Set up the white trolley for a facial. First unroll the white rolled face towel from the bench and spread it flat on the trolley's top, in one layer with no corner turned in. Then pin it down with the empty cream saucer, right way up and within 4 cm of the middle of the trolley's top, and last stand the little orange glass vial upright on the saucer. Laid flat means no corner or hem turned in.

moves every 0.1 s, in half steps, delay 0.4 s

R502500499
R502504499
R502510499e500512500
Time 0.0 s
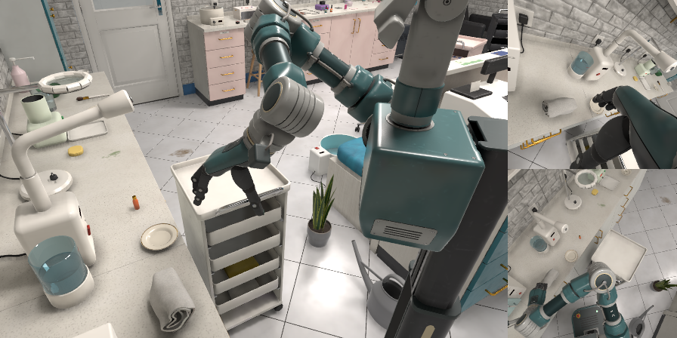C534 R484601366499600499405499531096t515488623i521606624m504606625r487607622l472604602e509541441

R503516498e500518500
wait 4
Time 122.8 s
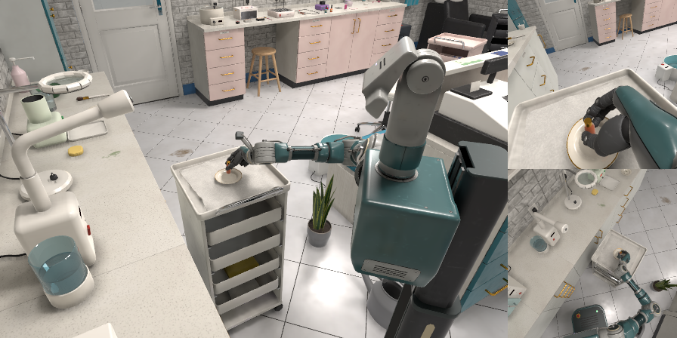C534 R474687523430571510514500599012t515532624i524558625m506559625r490543556l478542551e587658498

hold
hold
Rt501509497i499494498m500497499
Rt501508498i499495498
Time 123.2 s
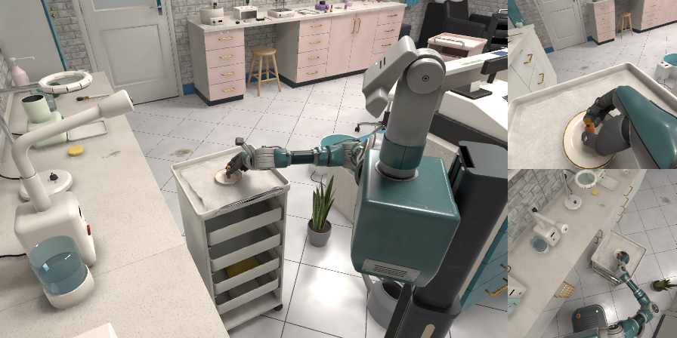C534 R474692523430571510515500599012t515532624i524558625m506559625r490543556l478542551e587660496

Rt500502500i500498500m500499500
Rt500499500i500501500m500501500
Rt500499500i500502500m500502500
Rt500498500i500502500m500503500
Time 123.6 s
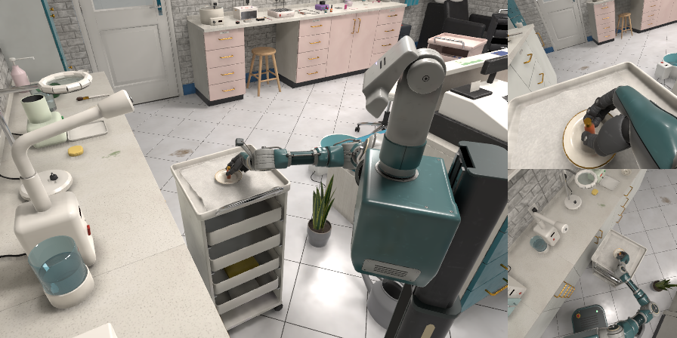C534 R474692523430571510515500599012t515532624i524558625m506559625r490543556l478542551e587660496

Rt500498500i500503500m500503500
R501498497t500495500i500507500m500506500r500499501l500499501
Rt500492500i500512500m500509500r500497503
Rm500508501r500498506l501498505
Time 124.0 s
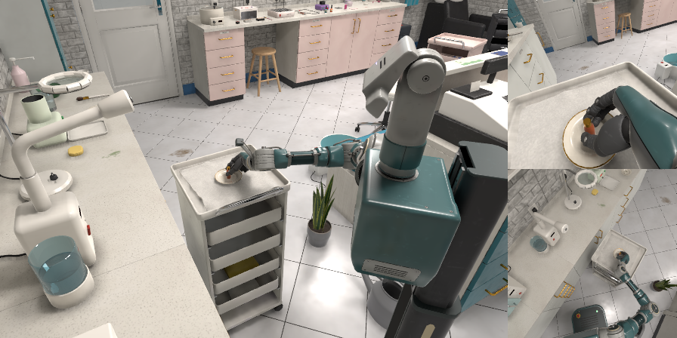C534 R474692523430571510515500599015t515530624i524559625m506561625r490543556l478542551e587660496

Rm500506501l501499504
Rr500500503l500500505
Rr500500502l500499504
R503496498t500499500i499502500m500502500r500500502l501499504
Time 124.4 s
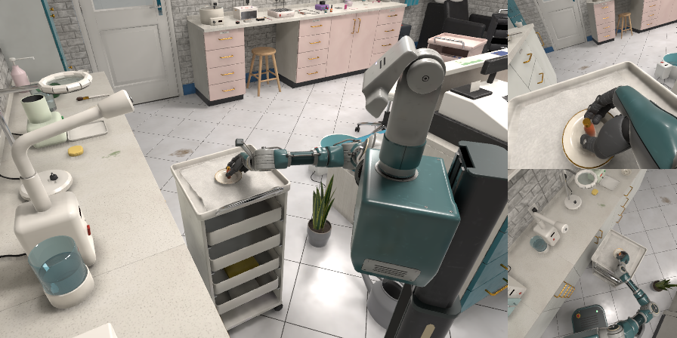C534 R474692523430571510515500599026t515525625i524566625m506567625r490541557l478541551e587660496

R514484496t500498500r500500502
R526468494i500502500m500502500r500500502
R538456494t500497500i500503500m500503500r500500502
R544452495i500502500r500500502
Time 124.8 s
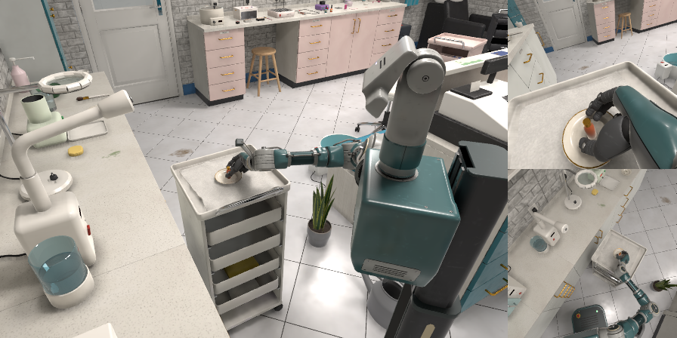C534 R474692523430571510515500599036t515521624i524572625m506572626r490540562l478540557e587660496

R549440508t501495500i500505500m500505500e547420528
R552432520t501498500i500502500m500502500e549392531
R544438523t500493500i500507500m500506500e540386528
R534452517i500505500e529402518
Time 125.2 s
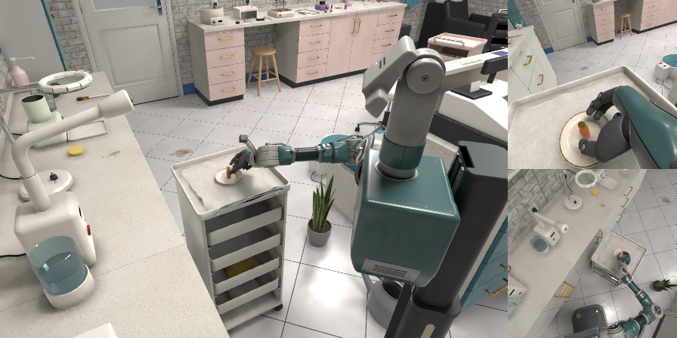C534 R479686522430571510515500599041t514519624i524575625m506575626r490540565l479539560e593653499

R525460515t500495500e526430508
R522460513e527482495
R522462513t500498500i500502500m500502500e527522486
R522470513e527536484
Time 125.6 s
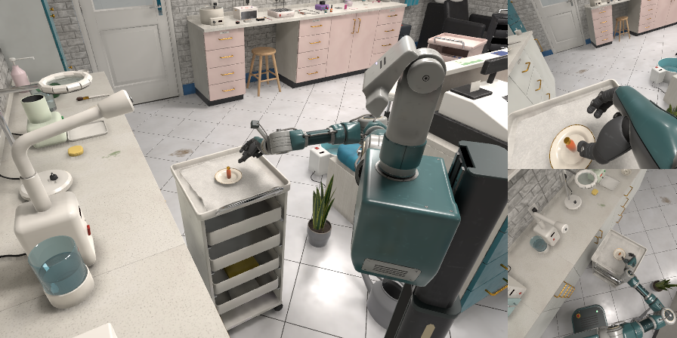C534 R488674526430570511515500599048t515515624i524579625m506579626r490540566l479539560e600637504

R514482508t500499500
hold
R501498497502500499500
hold
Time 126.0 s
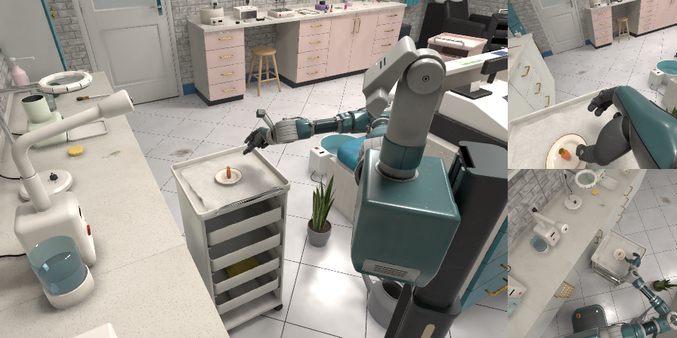C534 R493666530430571510515500599058t515510625i524583625m506583626r490540566l479539560e607632503

R501498497
hold
hold
hold
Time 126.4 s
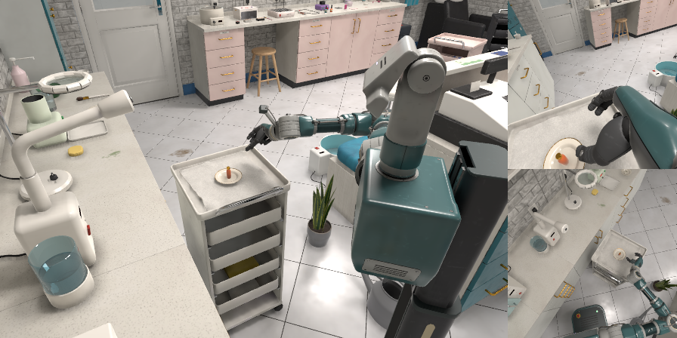C534 R495665531430571511515500599059t515510625i524584625m506584626r490540566l479539560e607633503

hold
hold
hold
hold
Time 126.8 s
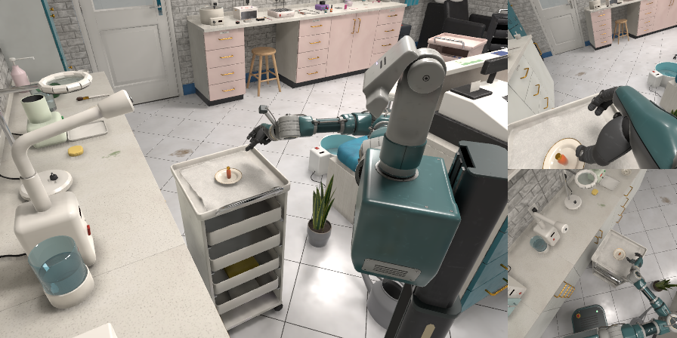C534 R495665531430571511515500599059t515510625i524584625m506584626r490540566l479539560e607633503

hold
hold
hold
hold
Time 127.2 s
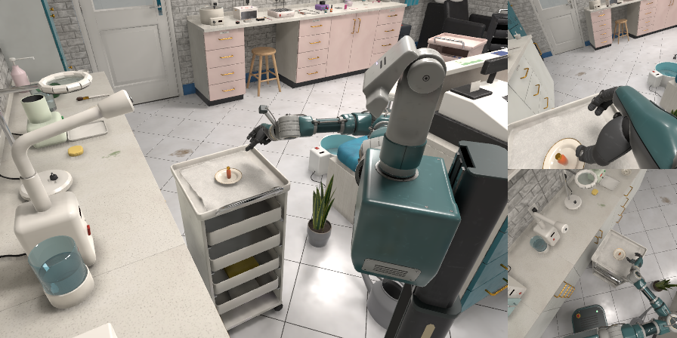C534 R495665531430571511515500599059t515510625i524584625m506584626r490540566l479539560e607633503

done
